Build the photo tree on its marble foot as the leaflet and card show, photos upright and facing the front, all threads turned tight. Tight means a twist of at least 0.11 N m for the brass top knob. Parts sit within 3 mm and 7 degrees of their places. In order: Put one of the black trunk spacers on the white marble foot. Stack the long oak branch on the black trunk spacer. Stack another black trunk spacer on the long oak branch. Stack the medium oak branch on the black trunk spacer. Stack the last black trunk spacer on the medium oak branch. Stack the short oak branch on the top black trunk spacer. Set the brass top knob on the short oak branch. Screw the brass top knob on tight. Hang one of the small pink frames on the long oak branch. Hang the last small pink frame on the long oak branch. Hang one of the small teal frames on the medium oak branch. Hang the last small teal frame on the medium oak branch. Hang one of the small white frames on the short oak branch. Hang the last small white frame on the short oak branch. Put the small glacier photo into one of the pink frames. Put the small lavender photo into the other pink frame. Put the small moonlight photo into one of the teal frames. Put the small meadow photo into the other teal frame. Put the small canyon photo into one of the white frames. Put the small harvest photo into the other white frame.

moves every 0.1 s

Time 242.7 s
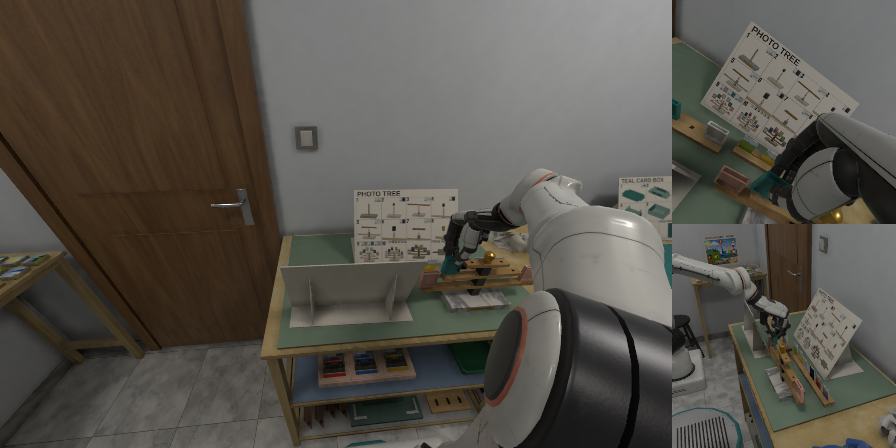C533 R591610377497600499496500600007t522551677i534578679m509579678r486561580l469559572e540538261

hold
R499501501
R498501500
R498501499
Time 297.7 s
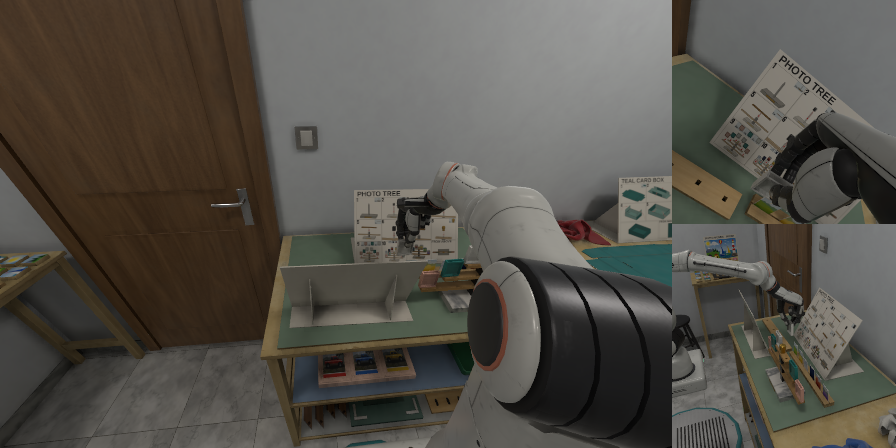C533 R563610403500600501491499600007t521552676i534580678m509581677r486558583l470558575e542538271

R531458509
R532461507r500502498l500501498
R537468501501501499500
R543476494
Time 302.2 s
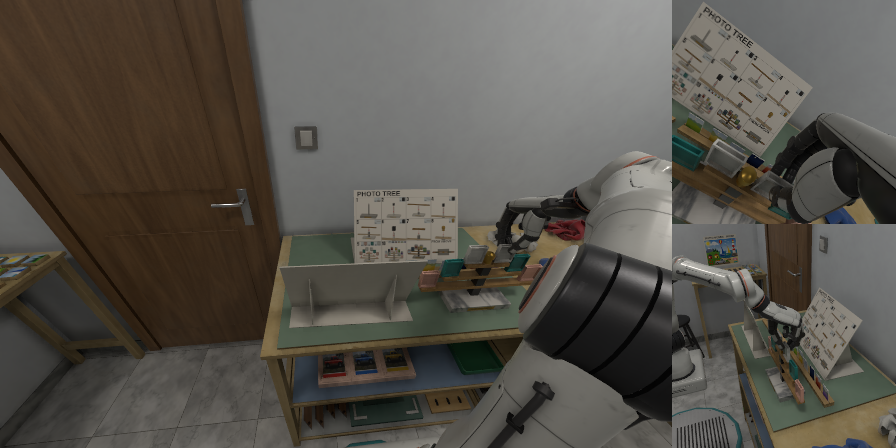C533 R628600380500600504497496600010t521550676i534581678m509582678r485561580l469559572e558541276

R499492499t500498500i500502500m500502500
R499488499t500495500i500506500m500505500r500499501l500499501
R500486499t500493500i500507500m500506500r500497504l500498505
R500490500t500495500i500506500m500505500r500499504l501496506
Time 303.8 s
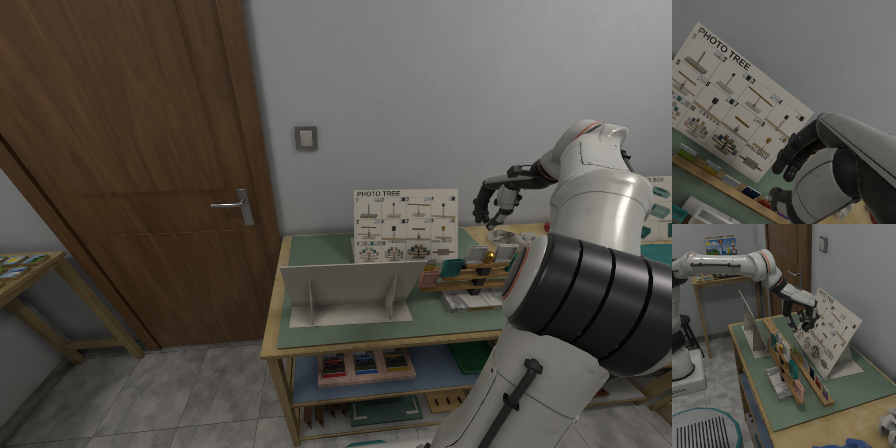C533 R617592398500600502495498600018t522548675i534587677m509588677r486557592l470555583e559544284

R488543516500499500500t500497501i500500501m500500501r500500502l500500501
R488545516500499500500t500501500i500499500m499499500r500499500
R489543514500499500500t499497501i500501501m500500501r500500501
R490539511500499500500
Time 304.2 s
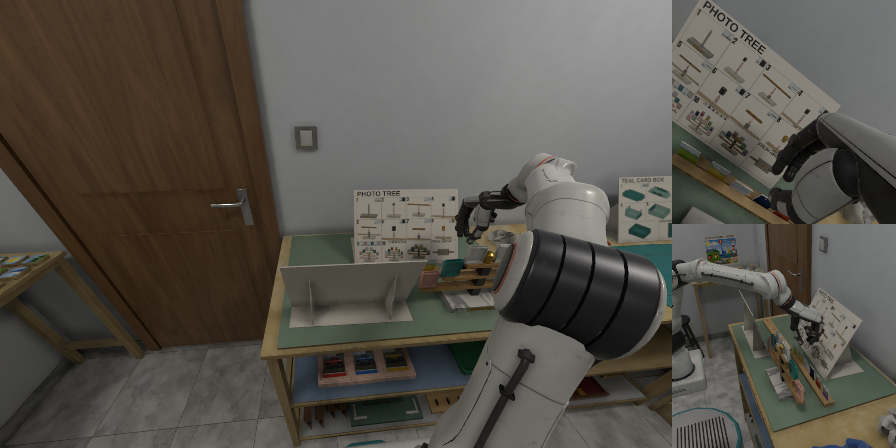C533 R612612405500600500493500600018t522547676i534586678m509587677r486557593l469555584e560545288

R492532508
R493528505
R495523502
R496518500
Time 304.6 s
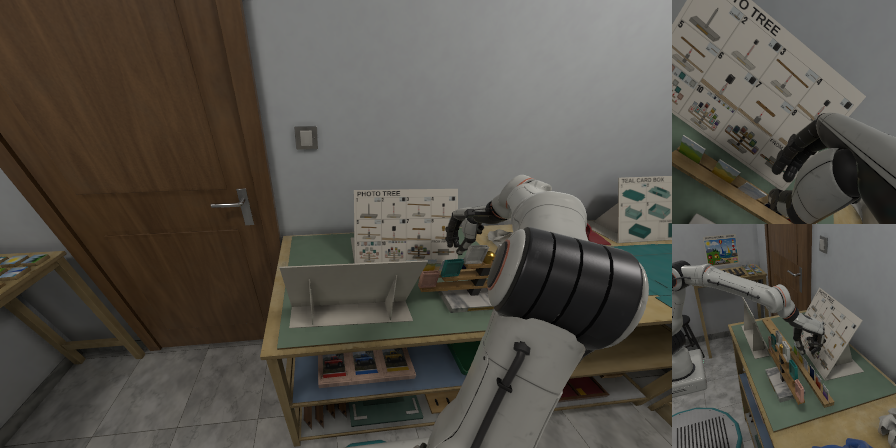C533 R609625408500600500493500600020t521546677i534587678m509587678r486557594l469555584e560546290

R498510499500499499500
hold
hold
hold
hold
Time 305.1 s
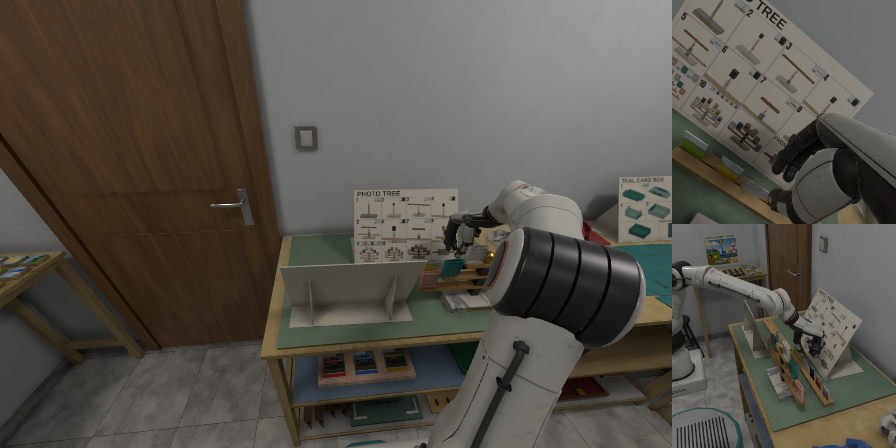C533 R609627408501600500492500600020t521546677i534587678m509587678r486557594l469555584e560546291

R497507499
R494515500501501501500
R493518500
R493516499t500503500i500496500m500497500
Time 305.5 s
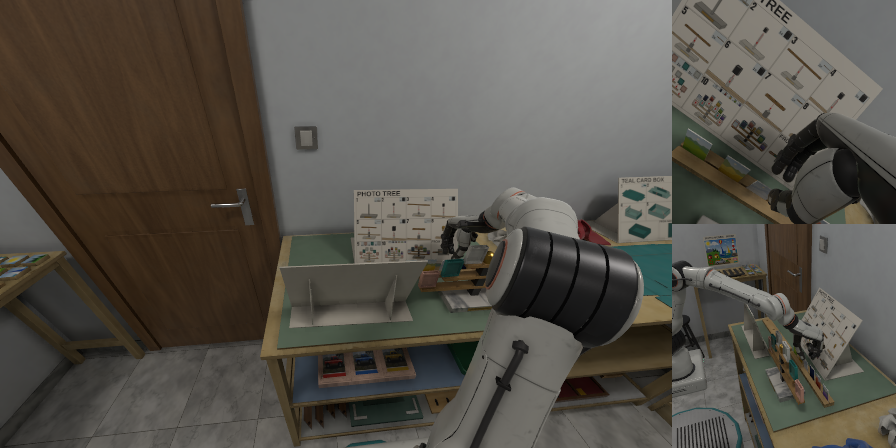C533 R607633408500600500493500600020t521546677i534587678m509587678r486557594l469555584e560546291

R494513499t500505500i500494500m500495500
R496509499t500505500i500493500m500495500
R499504499t500505500i500493499m500495500
Rt500504500i500493499m500495500
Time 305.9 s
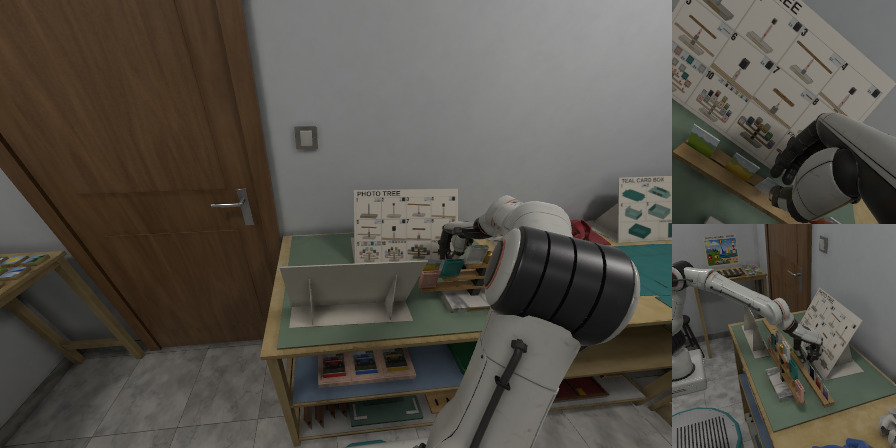C533 R605637408500600500493500600008t521551677i534580678m509582678r486557594l469555584e560546291

Rt500504500i500494500m500495500
R499499499t500504500i500496500m500495500
Rt500505500m500495500
Rt500504499i499497499m500499499l501500500
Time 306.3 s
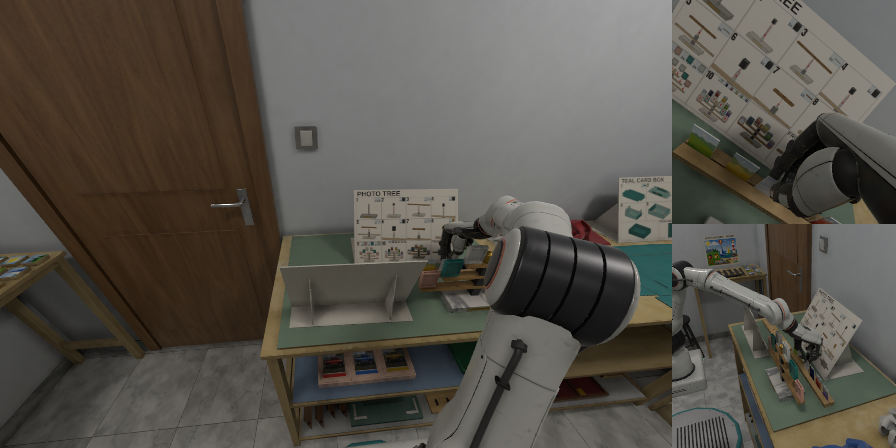C533 R605637408500600501493499600000t521555677i534575678m509576678r486557594l469555584e560546291

Rt501510496i498494498m499497497r500500497l501501497
Rt502517493i498491496m499493495r500500496l501501496
Rt502517493i498491496r500500496
Rt502517494i498490496m500493497r500500496l501501496
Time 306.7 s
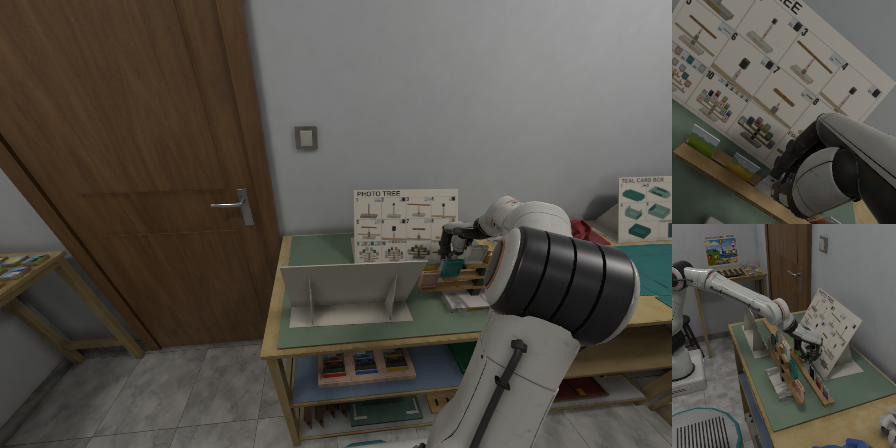C533 R605638408500600500493499600000t521557676i534574678m509575677r486557590l470556581e560546291

Rr500500496
Rr500501496l501501497
Rr500501496l500501497
hold
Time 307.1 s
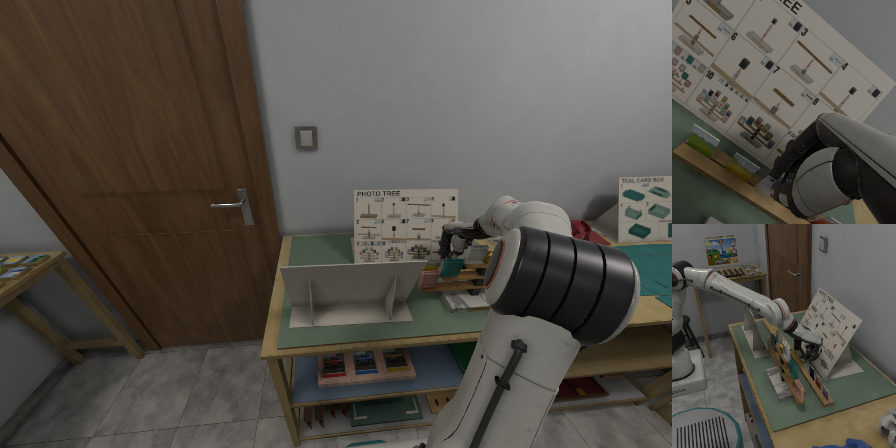C533 R605638408500600501493499600000t521556676i534574678m509575677r486558585l470558577e560546291

Rr500501496l500501497
hold
Rr499501497l500501497
hold
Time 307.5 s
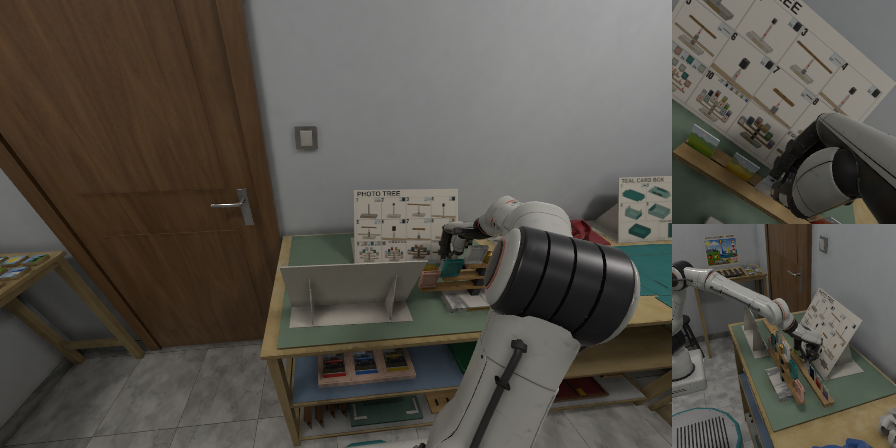C533 R605638408500600501493499600000t521556676i534574678m509575677r486559581l469559573e560546291

R500493498r499502498
R499483498
R497471496
R493465493500500498500
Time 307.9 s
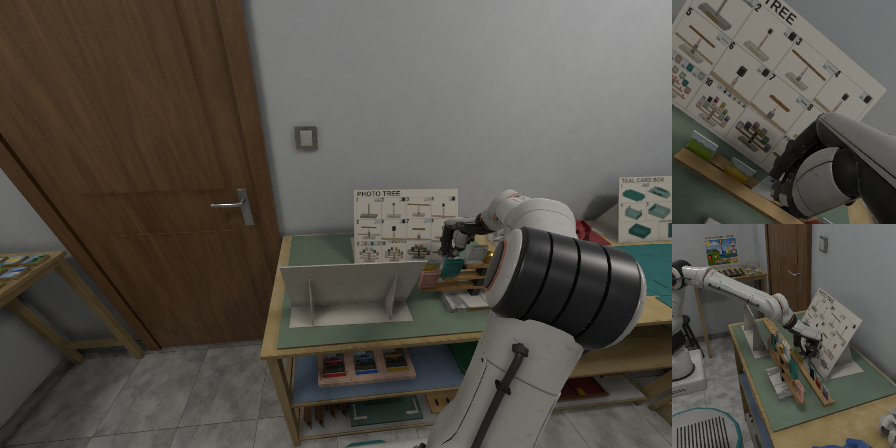C533 R605631408500600501493499600000t521556676i534573678m509575677r485560580l469559572e558545289

R487460489501499497500
R481457484501499497500
R479455480501500496500
R477456479502500496500
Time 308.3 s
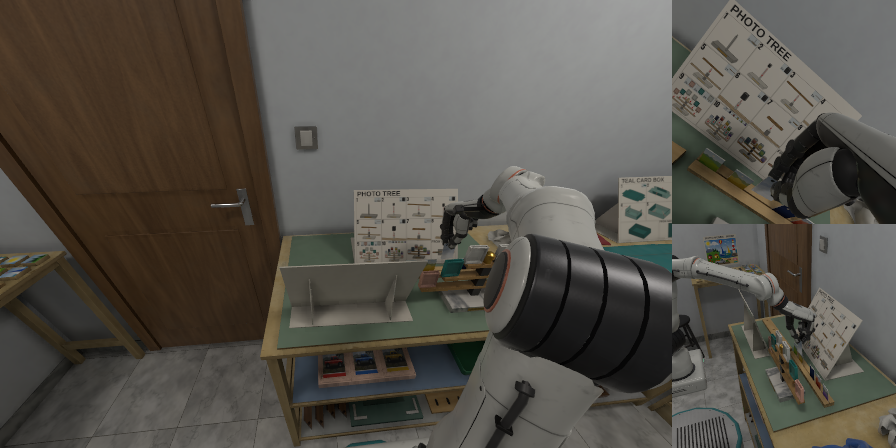C533 R598613401505600503492497600000t521556676i534573678m509575677r485560580l469559572e550540278

R477461479502499496500
R477467480501499496500
R474476477500499496500
R468489471501499496500
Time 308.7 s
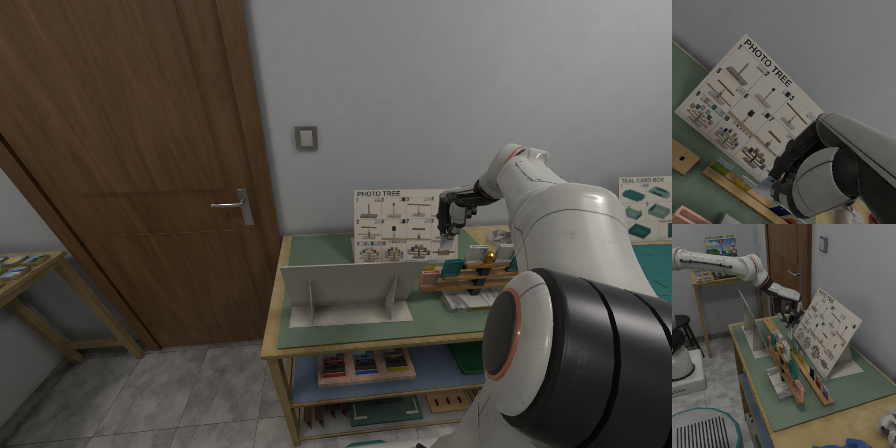C533 R588598392512599507491495599000t521556676i534573678m509575677r485560580l469559572e541538264

R465498468501500497500
R466503469501500497500
R474507476500499498500
R484513485
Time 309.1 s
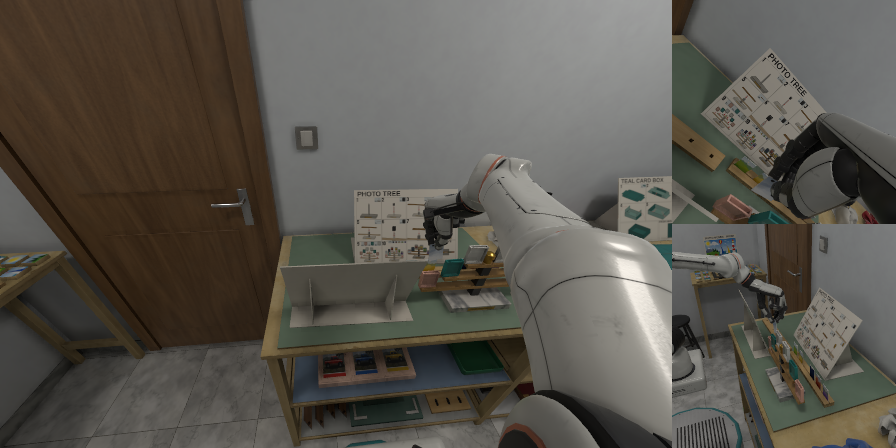C533 R575599380517598510491492599000t521556676i534573678m509575677r485560580l469559572e533539246

R492513493
R497507498
hold
hold
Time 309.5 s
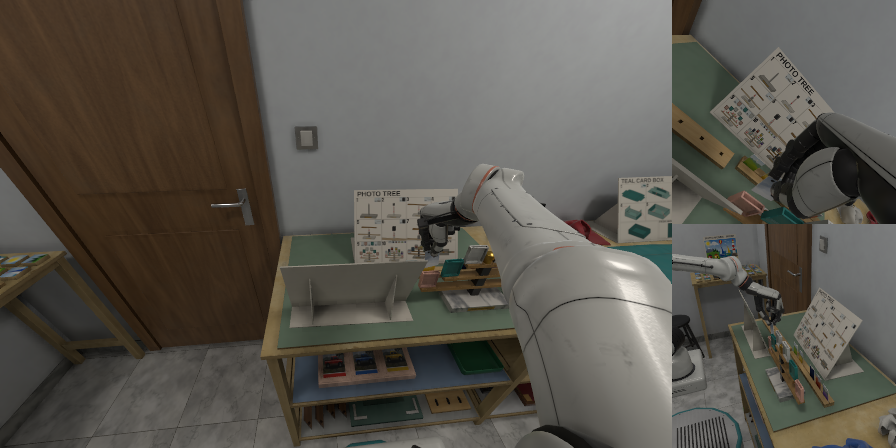C533 R572603378517598509490493599000t521556676i534573678m509575677r485560580l469559572e533539244

hold
hold
R501500500
R501501500
hold
